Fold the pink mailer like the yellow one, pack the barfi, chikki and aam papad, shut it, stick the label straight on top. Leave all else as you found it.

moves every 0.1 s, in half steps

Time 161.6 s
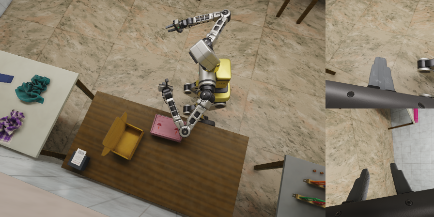C571 R483884564409542503458409502040e604845561 L478885432480563575594534497000e519874329

B501500422
B501500425
B501500428
B501500431
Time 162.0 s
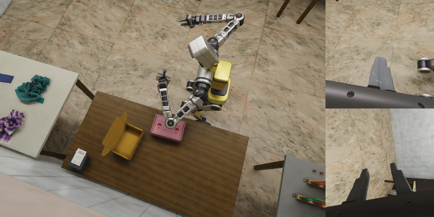C571 R516884583413542526459409512040e629845552 L478885456499563578590534473000e494874345

B502500435
R498500500 L500500498 B501500439
B501500443
B501500447
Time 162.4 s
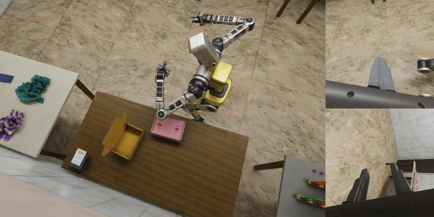C571 R542884591419542541462409519040e648846540 L481885473513563577584534458000e477874361

B501500452
B501500457
B501500462
R498500500 B500500468
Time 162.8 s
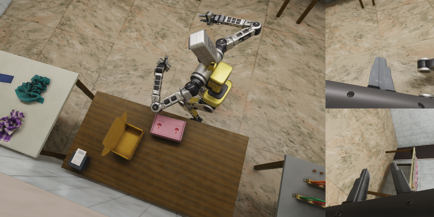C571 R560884594425542550465409524040e660846530 L485885485523563574578534447000e467874375

B500500473
B500500478
B501500483
R498500500 L498500498 B500500489
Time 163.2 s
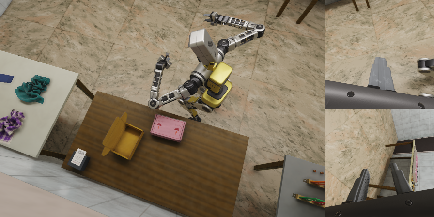C571 R569884595428542555466409526040e665846524 L488885490527563573575534443000e462874382

hold
hold
hold
hold
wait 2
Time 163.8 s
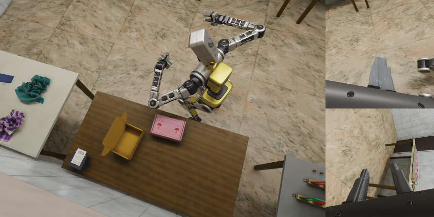C571 R569884595428542555466409526040e666846523 L488885490527563573574534443000e462874383

B501500504
B503500509
B506500515
B508500521
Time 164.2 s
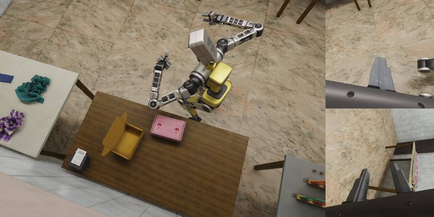C571 R563884596426542553466409525040e663846526 L485885488525563574576534445000e463874381

R498500500 B510500527
B512500532
B514501537
B516501543
